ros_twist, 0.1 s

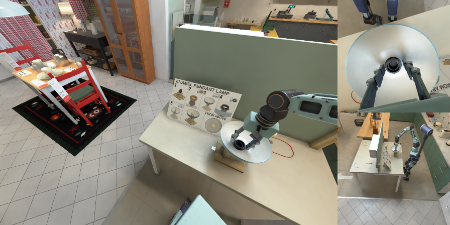R 422 155 157, -1 2 -100, -33 94 2, 61. Base. Head 48 47. Camera -27 194 670, 46 51 -73, 74 -67 0

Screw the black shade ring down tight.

twist: {linear: {x: 0.000, y: 0.001, z: -0.008}, angular: {x: 0.00, y: -0.01, z: 0.05}}
gripper: {position: 0.039}
cmd_vel: {linear: {x: 0.000, y: 0.000}, angular: {z: 0.00}}
head: {pan: 0.00, tilt: 0.00}
